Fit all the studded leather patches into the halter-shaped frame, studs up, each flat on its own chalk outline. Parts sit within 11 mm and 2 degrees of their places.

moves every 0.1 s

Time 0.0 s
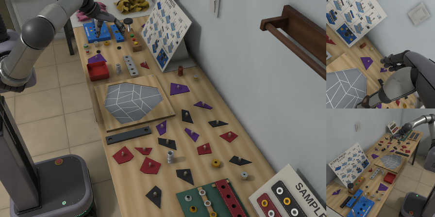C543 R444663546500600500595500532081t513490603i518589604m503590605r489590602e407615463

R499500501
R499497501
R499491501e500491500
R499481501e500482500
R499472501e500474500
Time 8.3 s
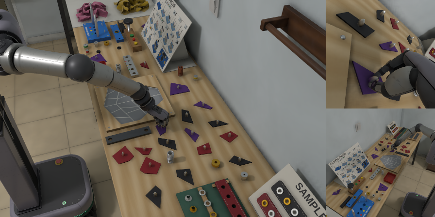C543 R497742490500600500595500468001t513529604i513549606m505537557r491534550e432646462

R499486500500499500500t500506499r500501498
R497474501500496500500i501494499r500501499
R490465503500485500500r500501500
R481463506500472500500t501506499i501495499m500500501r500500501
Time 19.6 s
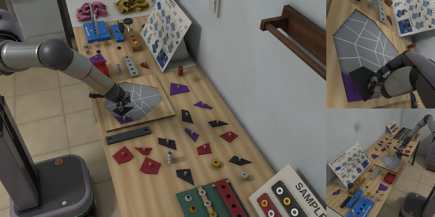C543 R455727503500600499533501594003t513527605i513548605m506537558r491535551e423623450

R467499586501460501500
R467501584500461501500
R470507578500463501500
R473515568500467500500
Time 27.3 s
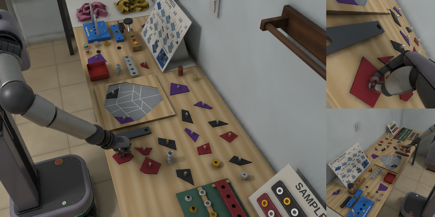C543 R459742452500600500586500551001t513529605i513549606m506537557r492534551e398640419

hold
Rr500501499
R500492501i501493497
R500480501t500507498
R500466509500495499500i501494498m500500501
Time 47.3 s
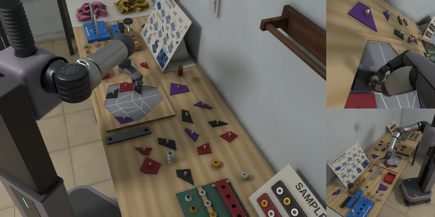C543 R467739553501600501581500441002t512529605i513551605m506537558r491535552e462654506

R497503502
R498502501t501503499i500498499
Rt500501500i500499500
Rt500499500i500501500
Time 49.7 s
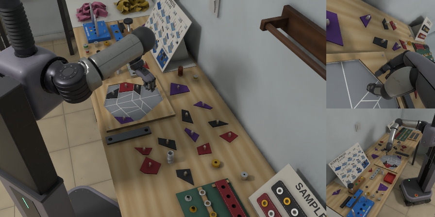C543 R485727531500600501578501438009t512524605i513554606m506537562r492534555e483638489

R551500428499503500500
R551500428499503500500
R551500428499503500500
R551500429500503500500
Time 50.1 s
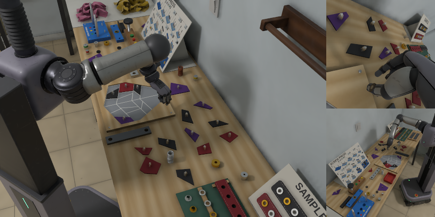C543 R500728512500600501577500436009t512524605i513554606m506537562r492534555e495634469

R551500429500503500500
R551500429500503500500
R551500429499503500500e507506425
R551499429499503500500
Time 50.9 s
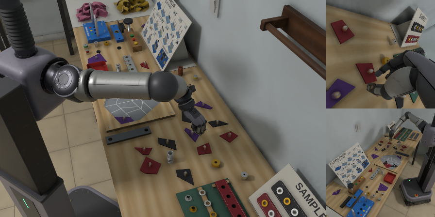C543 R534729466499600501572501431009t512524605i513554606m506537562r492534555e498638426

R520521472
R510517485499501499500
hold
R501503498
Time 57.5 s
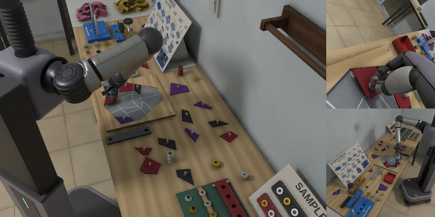C543 R438736530500600500439500579002t513529605i513549606m506537558r492535551e488634482

hold
R500503501498501499500
R500506502497502499500
R500509502
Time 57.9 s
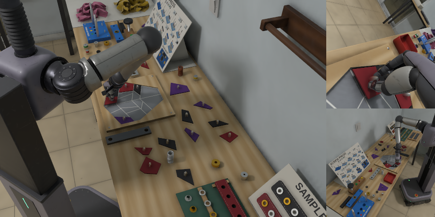C543 R438737530500600498440502580002t513529605i513549606m506537558r492535551e487634483

R499509501
R497507502
R495504502
R495503502
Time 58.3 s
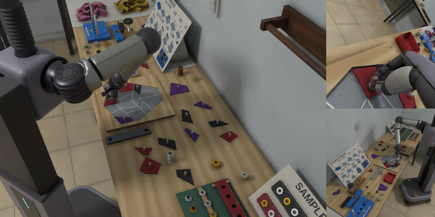C543 R438740531501600497440503580002t513529605i513549606m506537558r492535551e486636485

Rt501505499i501495499
R498502501t500502500i500498500
Rt500499500i500501500
Rt500498500i500502500
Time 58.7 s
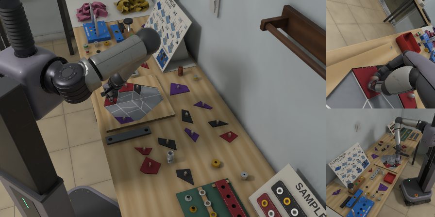C543 R437740531501600497440502580003t512528606i513550606m506537558r492535551e486636486

Rt500497499i499504499
Rt500496500i499505500
Rt500496499i499506499m500500502r500500502
R499499500t500498499m500499503r500499503
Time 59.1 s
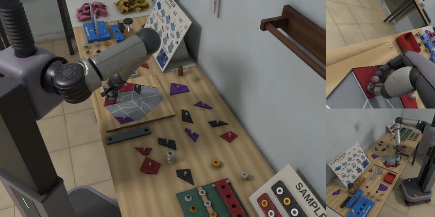C543 R437740531501600497440502580010t512524605i513555605m506537560r492534552e486636486

Rr500499503
Ri500499500
Rt500501500m499500501r500500501
Rr500500501
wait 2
R499486500501501500500
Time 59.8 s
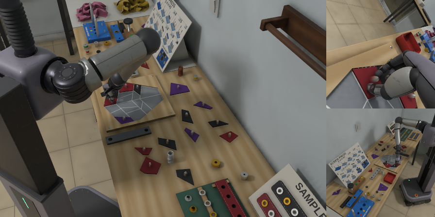C543 R437740531501600497440503580009t512524604i513555605m505536562r492534555e486636486

R503473499503504500500
R520463498503514500500
R540462497502525500500
R561472496501535500500e518477456
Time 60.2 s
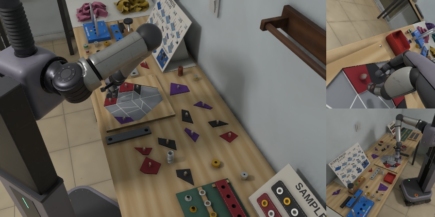C543 R442731531500600500450500586009t512524604i513555605m505536562r492534555e488629480

R576483495500541500500e520488452
R584493494500544500500
R588497494500545500500
R589499494500546500500
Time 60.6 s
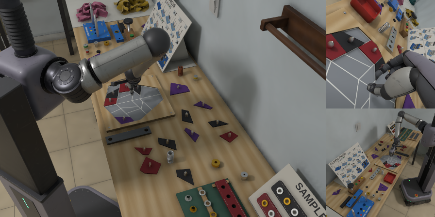C543 R467727530500600500492500600009t512524604i513555605m505536562r492534555e494626466

R589499494500546499500
R589500494500545499500
R589499494500545499500e502500492
R589499494500545499500e500501501
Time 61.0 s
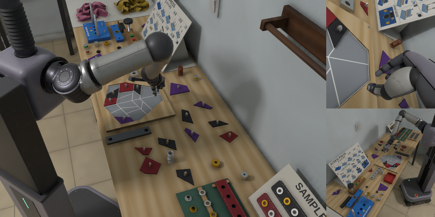C543 R495727528500600500540500591009t512524604i513555605m505536562r492534555e496626460

R589499494500545499500e498501509
R589499494500546499500e495502519
R588499495500545499500e493505527
R581503495500542499500e493513531
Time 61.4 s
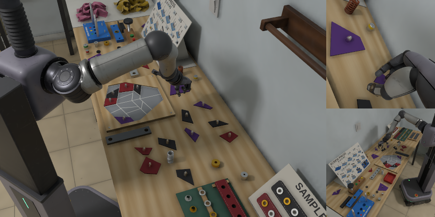C543 R523728526500600500579500561009t512524604i513555605m505536562r492534555e495626464

R572508497500538499500e494522531
R553515498500531499500e496529528
R535520499500524499500
R517517500
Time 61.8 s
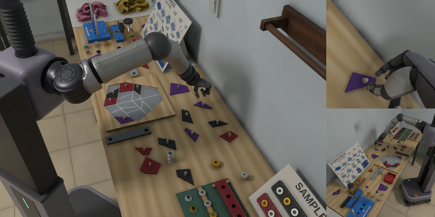C543 R541730525500600500595500531009t512524604i513555605m505536562r492534555e493634473

R507510500
R502503499500503500500
hold
hold
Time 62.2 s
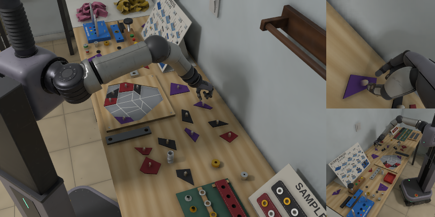C543 R545734525500600500597500522009t512524604i513555605m505536562r492534555e493637475

hold
hold
R498510500501500499500
R498519500
R498523500
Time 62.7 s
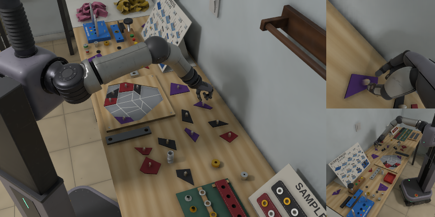C543 R545735525500600500598500522009t512524604i513555605m505536562r492534555e493639475

R498520500
R499512500
hold
hold
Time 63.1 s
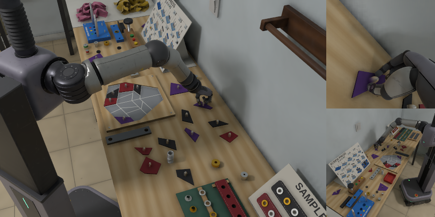C543 R545742525500600500598500522009t512524604i513555605m505536562r492534555e492643477

Rt500504500i500496500
hold
Rt500505500i500495500
Rt500505500i500495500
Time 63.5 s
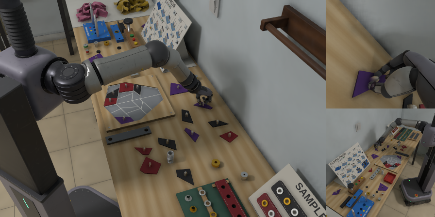C543 R545742525500600500598499522003t512528605i513551605m505536562r492534555e492643477

Rt500503500i500495500
Rt501503499i501496499
Rt501506497i501494497m500500498r500500498
Rm501500497
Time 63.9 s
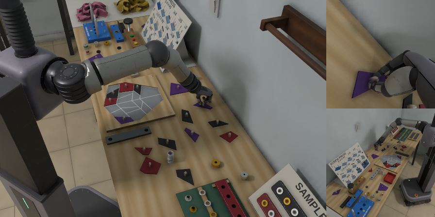C543 R545742525500600500598499522002t513529605i513549606m505536562r492534555e492643477

Rt501509498i501492498r500500497
Rm500500497
Rm500500497r500500498
hold
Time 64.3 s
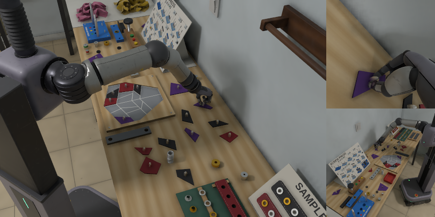C543 R545742525500600500598499522001t513529605i513549606m505537558r492534552e492643477

Rm500500498r500500498
R499497500
R498487500t500507498i501494498r500501499
R496475500500499500500t500506498
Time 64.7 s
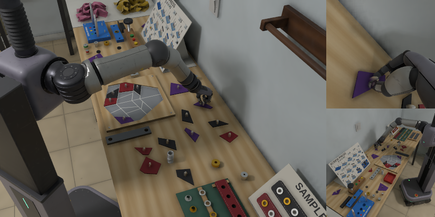C543 R545740525501600500598499522001t512529605i513549606m505537556r492534550e492642477

R484463503500494500500
R468459506500488500500i501495498m500500501
R448466510499483500500t501506499r500500501
R432477513499480500500t501505499i501495499
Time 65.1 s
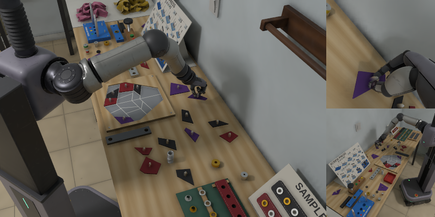C543 R537730527501600500595499531002t512529605i513550606m505537557r492535550e492631473

R422488515500479500500m500500501e495477495
R418495516500478500500r500500501e496485498
R417498517500478500500m500500501
R417499517500478500500
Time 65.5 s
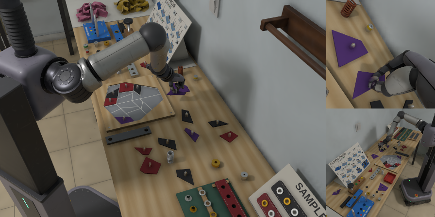C543 R510728532501600500584499555002t513529605i514550606m505537558r492535552e490625473

R417499517500478500500
R417499517500478500500
R417500517500478500500e487500522
R416500517500478501500
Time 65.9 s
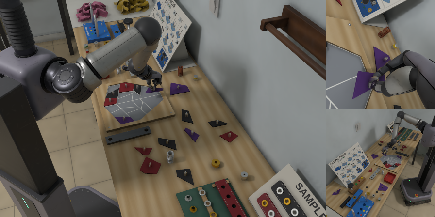C543 R488728537501600500571499571002t513529605i514550606m505537558r492535552e487623479

R417500517500479501500
R418501516500479500500
R427508514500480500500
R438517512500482500500
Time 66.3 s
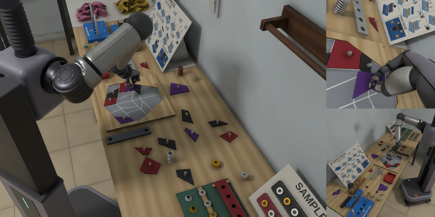C543 R460729542501600500551499586002t513529605i514550606m505537558r492535552e480624488

R459524508500487500500e489525522
R478526504
R491519501
R497511500
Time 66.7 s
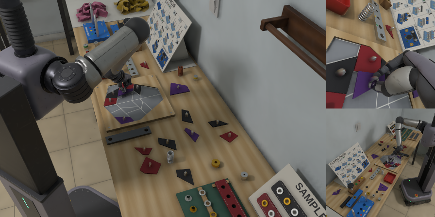C543 R453736544501600500543499590002t513529605i514550606m505537558r492535552e477631494

hold
hold
hold
R500502500501502500500
R501504499503504500500
